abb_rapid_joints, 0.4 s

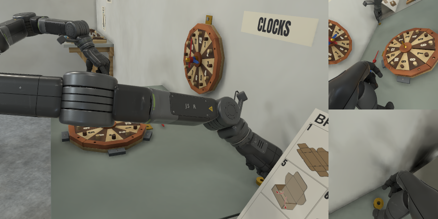R joints 99 33 -118 43 75 -41 89, 759 -403 46, 37 21 -91, 59 -80 5, 33, tips 15 14 125, 15 80 126, 6 44 74, -10 40 66, -22 39 60. L joints 116 69 -104 123 97 -54 5, 415 200 123, 0 0 -100, -65 76 0, 42, tips 15 -8 118, 15 -86 119, 6 -43 74, -10 -41 66, -21 -39 60. Torso joints 248. Base. Camera 273 -843 455, 36 85 -39, 93 -37 5
T_ROB_R: MoveAbsJ [99.2,32.8,-117.9,43.2,74.9,-40.6,89.0], vmax, fine, tool0;
T_ROB_R: g_MoveTo 33.1;
T_ROB_R: Set_thumb [15.1,13.5,124.7];
T_ROB_R: Set_index [14.8,79.6,125.5];
T_ROB_R: Set_middle [6.1,43.7,74.2];
T_ROB_R: Set_ring [-9.8,40.1,66.4];
T_ROB_R: Set_little [-21.6,39.4,60.0];
T_ROB_L: MoveAbsJ [115.8,68.9,-103.8,123.3,96.8,-53.8,4.8], vmax, fine, tool0;
T_ROB_L: g_MoveTo 42.2;
T_ROB_L: Set_thumb [15.2,-7.6,118.4];
T_ROB_L: Set_index [15.3,-86.3,119.3];
T_ROB_L: Set_middle [6.0,-43.4,74.0];
T_ROB_L: Set_ring [-9.8,-40.5,66.0];
T_ROB_L: Set_little [-21.5,-38.7,59.6];
Set_torso [248.3];
Set_base [0.0,0.0,0.0];

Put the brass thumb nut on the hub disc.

T_ROB_R: MoveAbsJ [95.6,32.0,-117.0,40.9,74.2,-38.0,89.5], vmax, fine, tool0;
T_ROB_R: g_MoveTo 23.1;
T_ROB_R: Set_thumb [15.2,20.2,124.7];
T_ROB_R: Set_index [14.9,71.3,125.5];
T_ROB_R: Set_middle [6.1,44.1,74.0];
T_ROB_R: Set_ring [-9.8,39.5,65.9];
T_ROB_R: Set_little [-21.5,39.4,60.1];
T_ROB_L: g_MoveTo 42.3;
T_ROB_L: Set_thumb [14.9,-7.2,117.7];
T_ROB_L: Set_index [15.3,-85.7,119.3];
T_ROB_L: Set_middle [5.8,-43.5,73.8];
T_ROB_L: Set_ring [-9.8,-40.6,66.1];
T_ROB_L: Set_little [-21.3,-38.7,59.6];
Set_base [0.0,0.1,0.0];
